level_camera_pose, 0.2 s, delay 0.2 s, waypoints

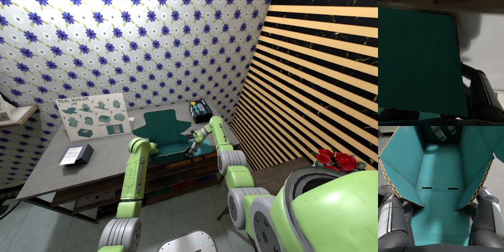R -20 693 507, -73 65 -21, -27 0 96, 121, tips 18 -70 148, 18 67 149, -18 65 150, -18 -66 149. L -242 684 472, -7 85 53, -96 9 -27, 8, tips 18 17 146, 18 -7 143, -18 -8 144, -18 14 145. Base. Camera 1523, 0 70 71, 100 0 0
R495673377427565479473500596121t500500500i500500500m500500500r500500500 L440671368493585553404509473008t500500500i500500500m500500500r500500500 B500500500

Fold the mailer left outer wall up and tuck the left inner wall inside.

R494674377426565479473500596107t502501501i499497501m499501500r499499500 L440671368492585553404508473000t500492497i500501500m500505498r500493498
